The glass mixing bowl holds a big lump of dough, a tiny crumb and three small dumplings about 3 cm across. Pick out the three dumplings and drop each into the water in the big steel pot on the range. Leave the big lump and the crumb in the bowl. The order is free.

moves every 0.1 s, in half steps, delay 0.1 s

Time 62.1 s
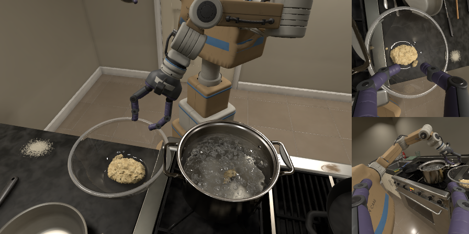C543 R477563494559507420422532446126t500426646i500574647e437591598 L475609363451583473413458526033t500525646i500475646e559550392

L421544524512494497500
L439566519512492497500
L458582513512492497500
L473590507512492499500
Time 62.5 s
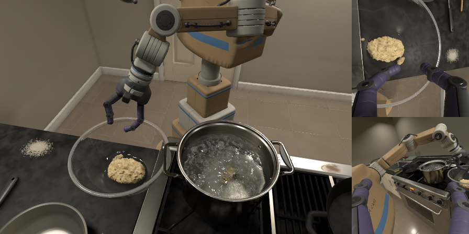C543 R477563494559507420422532446126t500426646i500574647e437591598 L460619367455587478411458518033t500525646i500475646e544555397

L483594504512492499500
L491590504510494498500
L495582503508494498500
L499568502508496498500
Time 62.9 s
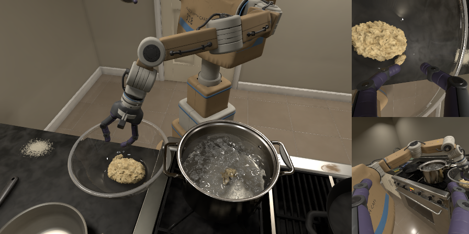C543 R477563494559507420422532446126t500426646i500574647e437591598 L454639369458589484409459509033t500525646i500475646e534567400

L504548501504498499500
L507526502502498500500
hold
hold
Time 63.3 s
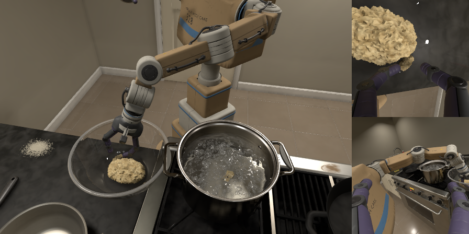C543 R477563494559507420422532446126t500426646i500574647e437591598 L453651369460591487408460506033t500525646i500475646e531575403

hold
hold
L504498501
L508498500
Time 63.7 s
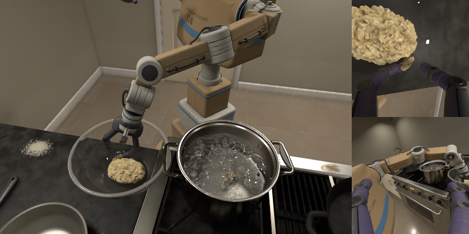C543 R477563494559507420422532446126t500426646i500574647e437591598 L454651369460591487408460505033t500525646i500475646e531575403

hold
hold
hold
L505498503
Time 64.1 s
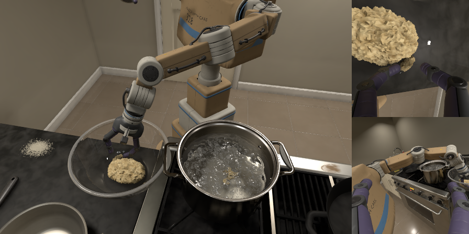C543 R477563494559507420422532446126t500426646i500574647e437591598 L454651369460591487408460505033t500525646i500475646e531574402

L503502503
L502506501
L500506502
L500506502
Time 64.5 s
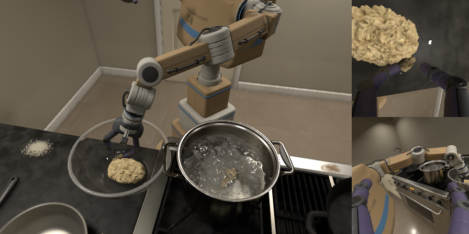C543 R477563494559507420422532446126t500426646i500574647e437591598 L454653369460591487408460505033t500525646i500475646e530576403

L501508504
L501508504
L501508506
L503508505
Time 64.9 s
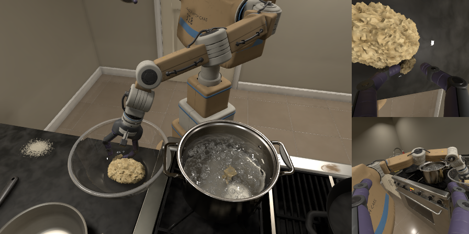C543 R477563494559507420422532446126t500426646i500574647e437591598 L453655369460591487408460505033t500525646i500475646e529577404

L503508503
L503508503
L505508503
L505510503i500499501
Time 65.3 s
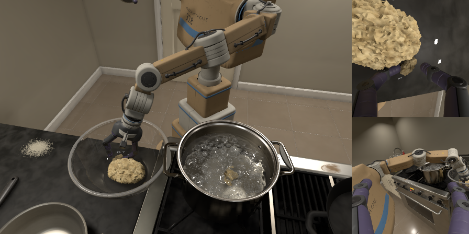C543 R477563494559507420422532446126t500426646i500574647e437591598 L452657369460591487408460505032t500525646i500476646e528579405

L505496503
L505494503i500496502
Li500496502
Li500497501
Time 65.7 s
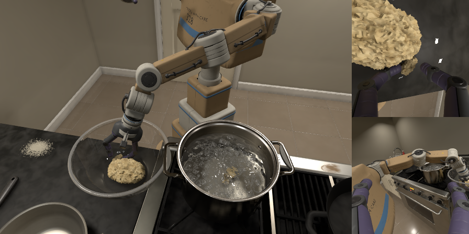C543 R477563494559507420422532446126t500426646i500574647e437591598 L452657369460591487408460505031t500525646i500477646e528579405

hold
Li500497501
Lt500495500i500504501
Li500505500
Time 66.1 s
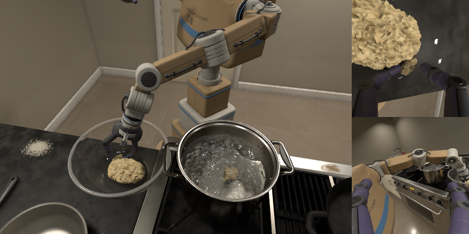C543 R477563494559507420422532446126t500426646i500574647e437591598 L452657369460591487408460505031t500525646i500477646e528579405

Lt500495500i500505500
Lt500495500i500506500
Lt500495500i500505500
L505496503t500495500i500505500
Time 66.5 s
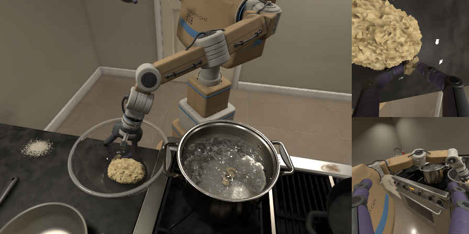C543 R477563494559507420422532446126t500426646i500574647e437591598 L452657369460591487408460505020t500519646i500482647e528579405

Lt500495500i500506500
Lt500495500i500506500
Lt500494500i500506500
Lt500494499i500507499
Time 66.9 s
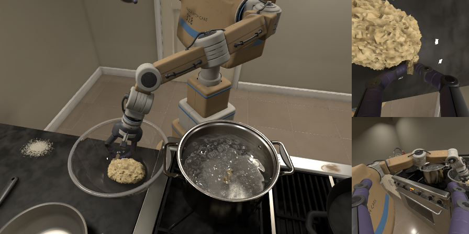C543 R477563494559507420422532446126t500426646i500574647e437591598 L452657369460591487408460505010t500513647i500487647e528579405

Lt500493499i500508499
Lt500493499i500508499
Lt500497499i500506498
Lt500496498i500507497
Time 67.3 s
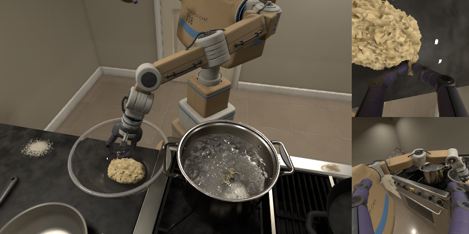C543 R477563494559507420422532446126t500426646i500574647e437591598 L452657369460591487408460505004t500510647i500490649e528579405

L505492503t500495498
L506478500498500500500
L508460500496502501500
L510446498496502501500
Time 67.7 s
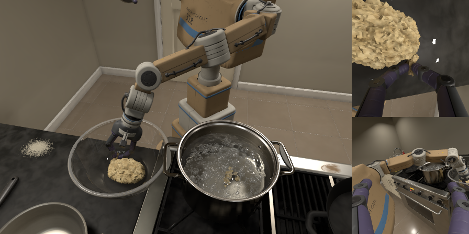C543 R477563494559507420422532446126t500426646i500574647e437591598 L452655369460591487408460506002t500509647i500491648e529577404

L510442498496502501500
L508450500498502500500
L506462500498502500500
hold
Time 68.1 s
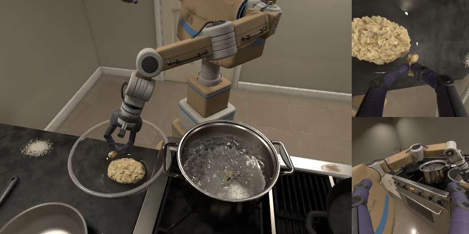C543 R477563494559507420422532446126t500426646i500574647e437591598 L453644368459590485409460508002t500509647i500491648e532570402

L504494501
hold
hold
L511468501497502503500i500506498
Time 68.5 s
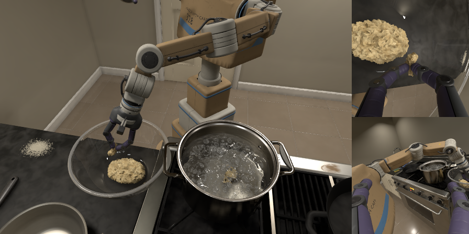C543 R477563494559507420422532446126t500426646i500574647e437591598 L453642368459590484409460509001t500509647i500491648e533569402

L518436499493506504500
L526414498490508502500
L532406496488508503500
L542410494486508503500
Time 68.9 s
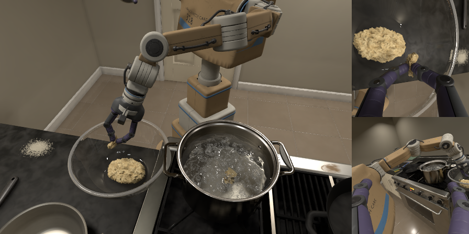C543 R477563494559507420422532446126t500426646i500574647e437591598 L457628367456588481410458515001t500508647i500491648e542558397

L555414490484508504500
L573432486486508503500
L586450482488508503500
L594472480488508503500
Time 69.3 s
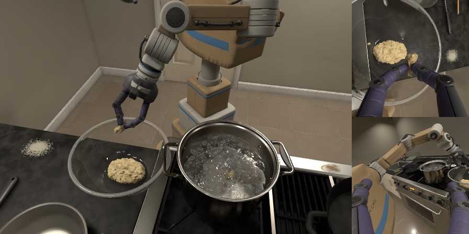C543 R477563494559507420422532445126t500426646i500574647e437591598 L468612365452584474413458524001t500508647i500491648e555552393

L600486479488508501500
L602496479490508500500
L602502479492506502500
L602504479492506502500
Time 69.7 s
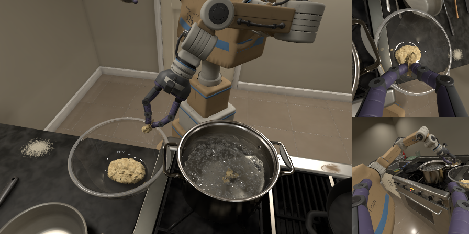C543 R477563494559507420422532446126t500426646i500574647e437591598 L488608360449580470415458534001t500508647i500491648e578554387

L602502479490506502500
L600502479490506500500
L598504480492506500500
L600510479492506502500
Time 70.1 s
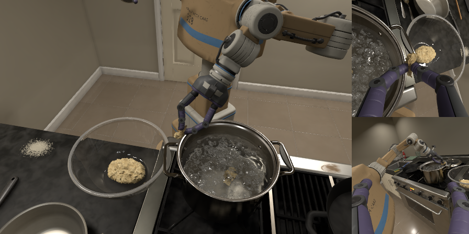C543 R477563494559507420422532446126t500426646i500574647e437591598 L513609354445576466418460541001t500508647i500491648e605567388

L596518480490506502500
L586534482490504502500
L577548485494504500500
L559546489496502499500e538554530
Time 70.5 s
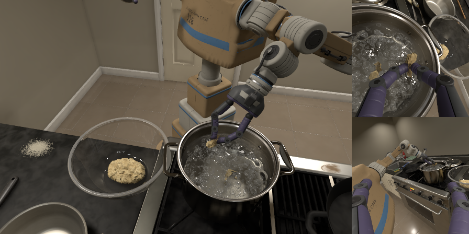C543 R477563494559507420422532446126t500426646i500574647e437591598 L531614350442573463421461547001t500508647i500491648e618579394

L539534492496502501500t500497499e524544523
L520518499t500501499i500501498
L507502502t500508499i500494499
Lt500512499i500489499
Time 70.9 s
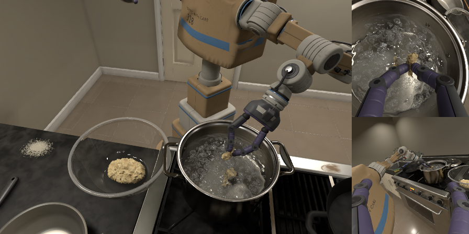C543 R477563494559507420422532446126t500426646i500574647e437591598 L540622348441572463422462549001t500509647i500491648e625588399

Lt500511500i500489500
Li500492500
Lt500502500
hold
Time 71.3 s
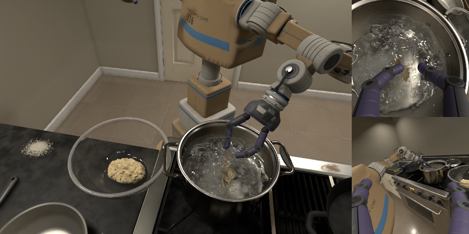C543 R477563494559507420422532446126t500426646i500574647e437591598 L540622348442572463422462549024t500521646i500481647e625588399

hold
hold
hold
hold
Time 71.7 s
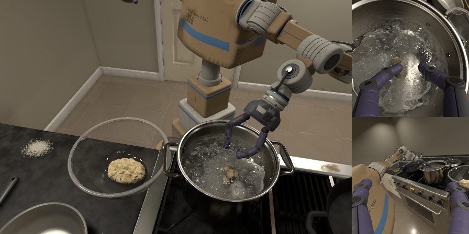C543 R477563494559507420422532446126t500426646i500574647e437591598 L540622348442572463422462549026t500521646i500479647e625588399

L499496502
L497496503
L499496504
hold
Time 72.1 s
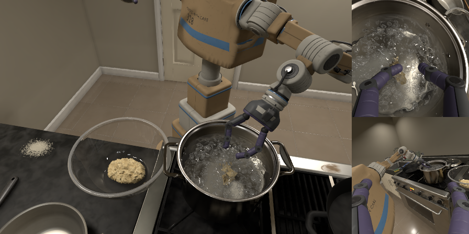C543 R477563494559507420422532446126t500426646i500574647e437591598 L540622348442572463422462549026t500521646i500479647e625588399

hold
hold
L506468507495500505500t500503500i500497500
L509438512493500512500t500515500i500485500e513502511
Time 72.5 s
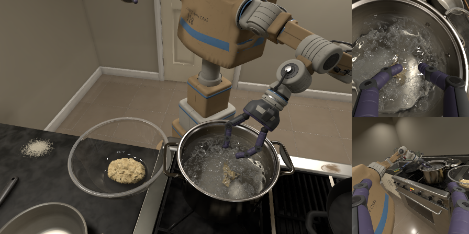C543 R477563494559507420422532446126t500426646i500574647e437591598 L540622348442572463422462549026t500521646i500479647e625588399

L514420523490500517500t500527500i500474500e526502522
L517414533485500522500t500527500i500472500e537502534
L515422542484500525500e541510541
L513434542484500525500e535524543
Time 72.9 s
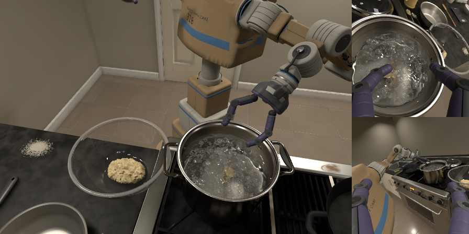C543 R477563494559507420422532446126t500426646i500574647e437591598 L543605353432558456428456553080t500549647i500453647e633589407

L509448537487500522500
L507466529492500517500
L502482516496502509500
L501492506499502502500
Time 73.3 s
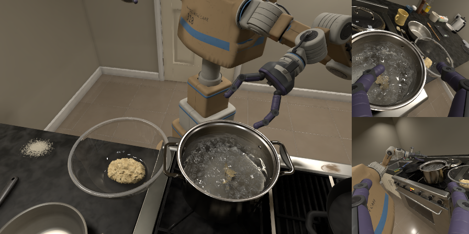C543 R477563494559507420422532446126t500426646i500574647e437591598 L544595360425544451434451557089t500553646i500447647e636594413

hold
hold
hold
hold
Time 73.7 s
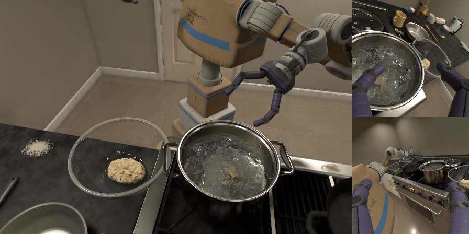C543 R477563494559507420422532446126t500426646i500574647e437591598 L544595360424544452434451557089t500553646i500447647e636594413

hold
hold
hold
hold
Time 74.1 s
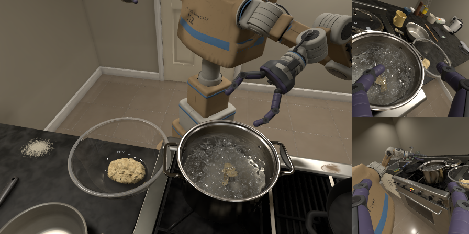C543 R477563494559507420422532446126t500426646i500574647e437591598 L544595360424544452434451557089t500553646i500447647e636594413

hold
hold
hold
hold
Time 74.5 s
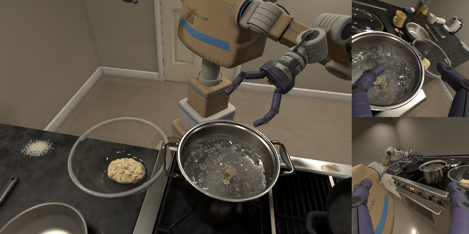C543 R477563494559507420422532446126t500426646i500574647e437591598 L544595360424544452435451557089t500553646i500447647e636594413

hold
hold
hold
hold
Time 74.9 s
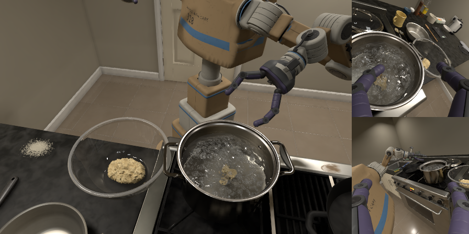C543 R477563494559507420422532446126t500426646i500574647e437591598 L544595360424544452435451557089t500553646i500447647e636594413

done
